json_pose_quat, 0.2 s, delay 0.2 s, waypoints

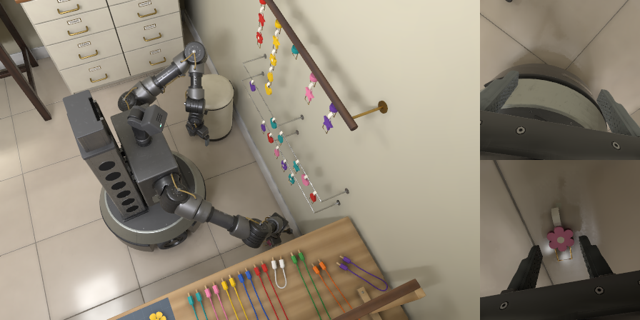R 486 -473 42, -1 0 -100, -13 -99 0, 53. L 330 120 357, 0 0 -100, 39 -92 0, 110. Base. Camera -8 -888 2085, 24 40 -88, 89 -45 4
{"right": {"position": [0.486, -0.473, 0.042], "rotation": [0.001, -0.998, 0.065, 0.003], "gripper": 0.053}, "left": {"position": [0.330, 0.120, 0.357], "rotation": [0.000, -0.980, -0.199, 0.001], "gripper": 0.110}, "base": [0.000, 0.000, 0.000]}

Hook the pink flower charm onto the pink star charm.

{"right": {"position": [0.486, -0.473, 0.032], "rotation": [0.000, -0.998, 0.065, 0.002]}, "left": {"rotation": [-0.001, -0.980, -0.199, 0.000]}}
